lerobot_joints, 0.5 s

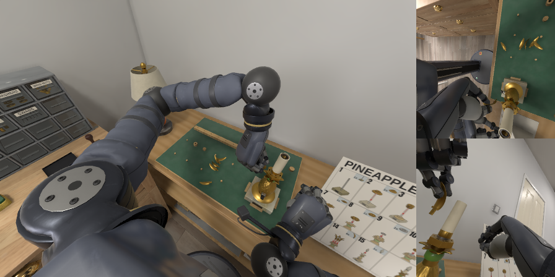R joints 46 22 -98 128 -60 -115 91, 440 -46 204, 89 -3 -46, 44 -25 86, 0, tips 15 43 124, 24 50 125, 6 51 125, -10 42 61, -22 40 55. L joints 81 41 -63 123 105 -98 -135, 403 85 266, 38 -56 -74, 71 -34 62, 0, tips 14 -39 125, 16 -55 126, 7 -43 71, -10 -40 64, -21 -40 58. Torso joints 659. Base. Camera 113 52 613, 55 44 -71, 63 -78 0
{"right_j1.pos": 46.3, "right_j2.pos": 21.9, "right_j3.pos": -98.5, "right_j4.pos": 128.1, "right_j5.pos": -59.9, "right_j6.pos": -115.1, "right_j7.pos": 91.1, "right_grip.pos": 0, "right_thumb_x.pos": 14.9, "right_thumb_y.pos": 42.6, "right_thumb_z.pos": 124.0, "right_index_x.pos": 24.0, "right_index_y.pos": 50.4, "right_index_z.pos": 125.3, "right_middle_x.pos": 6.1, "right_middle_y.pos": 50.8, "right_middle_z.pos": 125.4, "right_ring_x.pos": -9.7, "right_ring_y.pos": 41.6, "right_ring_z.pos": 60.6, "right_little_x.pos": -21.7, "right_little_y.pos": 40.1, "right_little_z.pos": 55.0, "left_j1.pos": 80.8, "left_j2.pos": 41.0, "left_j3.pos": -63.4, "left_j4.pos": 122.6, "left_j5.pos": 104.6, "left_j6.pos": -98.3, "left_j7.pos": -134.7, "left_grip.pos": 0, "left_thumb_x.pos": 14.4, "left_thumb_y.pos": -39.4, "left_thumb_z.pos": 125.2, "left_index_x.pos": 16.0, "left_index_y.pos": -55.1, "left_index_z.pos": 126.2, "left_middle_x.pos": 6.5, "left_middle_y.pos": -43.5, "left_middle_z.pos": 71.2, "left_ring_x.pos": -9.7, "left_ring_y.pos": -40.3, "left_ring_z.pos": 63.7, "left_little_x.pos": -21.3, "left_little_y.pos": -39.6, "left_little_z.pos": 57.5, "t1.pos": 658.8, "forward.pos": 0.0, "left.pos": 0.0, "turn_left.pos": 0.0}

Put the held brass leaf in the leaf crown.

{"right_j1.pos": 46.5, "right_j2.pos": 22.1, "right_j3.pos": -98.9, "right_j4.pos": 128.0, "right_j5.pos": -60.1, "right_j6.pos": -115.0, "right_j7.pos": 91.6, "right_grip.pos": 1, "right_thumb_x.pos": 15.0, "right_thumb_y.pos": 44.6, "right_thumb_z.pos": 122.5, "right_index_x.pos": 23.2, "right_index_y.pos": 48.4, "right_index_z.pos": 124.3, "right_middle_x.pos": 6.0, "right_middle_y.pos": 48.8, "right_middle_z.pos": 124.5, "right_ring_x.pos": -9.8, "right_ring_y.pos": 41.5, "right_ring_z.pos": 60.0, "right_little_x.pos": -21.5, "right_little_y.pos": 40.2, "right_little_z.pos": 55.1, "left_j1.pos": 79.1, "left_j2.pos": 38.7, "left_j3.pos": -65.1, "left_j4.pos": 121.1, "left_j5.pos": 101.3, "left_j6.pos": -96.7, "left_j7.pos": -136.8, "left_grip.pos": 0, "left_thumb_x.pos": 14.8, "left_thumb_y.pos": -43.2, "left_thumb_z.pos": 123.6, "left_index_x.pos": 16.5, "left_index_y.pos": -52.2, "left_index_z.pos": 124.8, "left_middle_x.pos": 6.5, "left_middle_y.pos": -43.5, "left_middle_z.pos": 71.1, "left_ring_x.pos": -9.8, "left_ring_y.pos": -40.4, "left_ring_z.pos": 63.5, "left_little_x.pos": -21.0, "left_little_y.pos": -39.6, "left_little_z.pos": 57.4, "t1.pos": 658.7, "forward.pos": 0.0, "left.pos": 0.0, "turn_left.pos": 0.0}
